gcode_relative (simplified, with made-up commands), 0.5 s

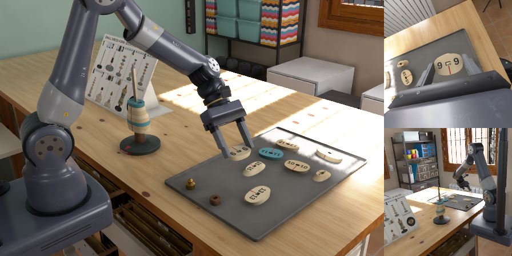R 451 -255 148, -5 -62 -78, -100 8 0, 69. Base. Camera -228 -888 647, 58 69 -43, 76 -65 -3

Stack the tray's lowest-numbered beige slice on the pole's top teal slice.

G91 G1 X-6.7 Y127.7 Z73.6 A2.1 B-0.3 C32.0 S62.8
